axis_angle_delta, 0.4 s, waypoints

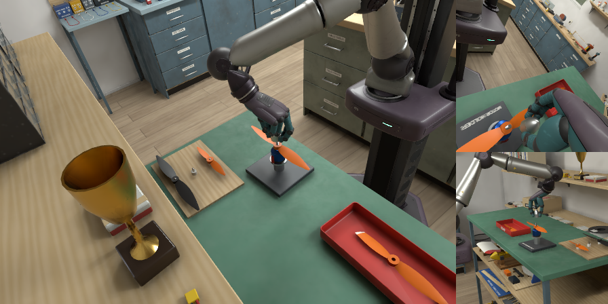R 517 -4 171, 0 0 -100, -54 84 0, 19, tips 15 30 124, 24 64 125, 6 65 125, -10 42 56, -22 42 51. Camera 904 517 711, -31 -68 -67, -83 53 -15

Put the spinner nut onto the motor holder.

position: -1.6 -1.6 -1.2; rotation: -0.04 0.11 0.99 4.5; gripper: 0.4; thumb: 0.2 1.6 -0.5; index: -0.1 -0.8 -0.2; middle: 0.0 -0.9 -0.3; ring: 0.0 0.0 0.0; little: 0.1 -0.1 0.1
